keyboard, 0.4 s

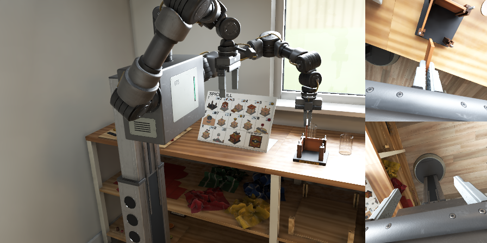R 145 288 1147, 0 100 0, -47 0 -88, 110. L 536 544 1449, -1 100 0, 94 1 -34, 5. Base. Camera 755, -2 33 95, 100 6 0

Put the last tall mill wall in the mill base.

L> d74 f19 w30 e6 x5
